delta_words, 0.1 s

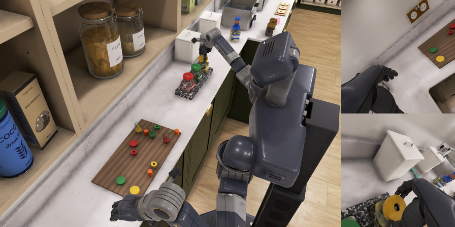R 205 917 1505, 0 100 0, -13 0 99, 53, tips 15 12 124, 24 80 125, 6 81 126, -10 41 63, -21 39 57. L -102 787 388, 0 100 0, 90 0 -44, 96, tips 15 12 123, 21 -106 124, 4 -106 125, -13 -107 122, -28 -104 102. Base. Camera 1047, 0 68 73, 100 0 0

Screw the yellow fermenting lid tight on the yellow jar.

R right 0 cw 24 close 15t501510499i499495500m500493499r500500497l500501498 L right 0 tipaway 0 B500500500
